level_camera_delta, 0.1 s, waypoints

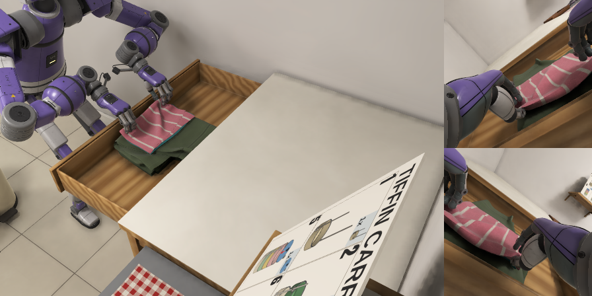R -361 954 1150, 23 96 -16, 79 -28 -54, 16, tips 15 31 124, 21 62 126, 4 62 125, -13 63 122. L -261 954 1298, 23 96 -16, -79 28 54, 17, tips 15 -31 124, 21 -63 125, 4 -63 125, -13 -63 122. Base. Camera 1744, -2 68 73, 100 3 0

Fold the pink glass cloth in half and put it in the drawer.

R501494499502500503505t500498500i500503500m500502500r500501500 L501494499502500503504t500503500i500498500m500499500r500497500 B500500500
